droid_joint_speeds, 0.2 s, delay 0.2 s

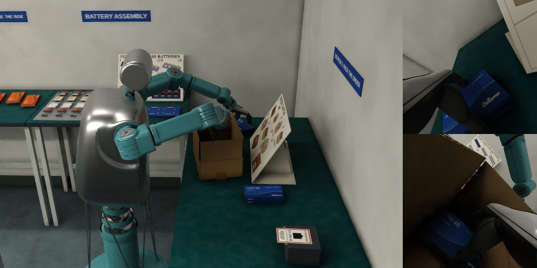R joints 116 -8 -120 73 133 -32 -30, 480 162 72, 0 -2 -100, 3 100 -2, 96, tips 15 -11 124, 21 104 125, 4 104 126. L joints 106 46 -121 62 77 -38 49, 684 431 22, 0 0 -100, -95 -31 0, 96, tips 15 13 123, 21 -104 125, 4 -106 126. Torso joints 221. Base. Camera 122 -1689 1066, 14 88 -45, 99 -16 -1

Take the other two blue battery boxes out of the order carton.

[-0.33, 0.02, 0.17, -0.11, -0.48, -0.07, 0.15, 0.00, 0.000, 0.000, 0.000, 0.000, 0.000, 0.000, 0.000, 0.000, 0.000, 0.30, 0.08, 0.05, 0.14, 0.11, -0.28, -0.14, 0.00, 0.000, 0.000, 0.000, 0.000, 0.008, 0.001, 0.000, 0.000, 0.000, -0.001, 0.000, 0.000, 0.00]
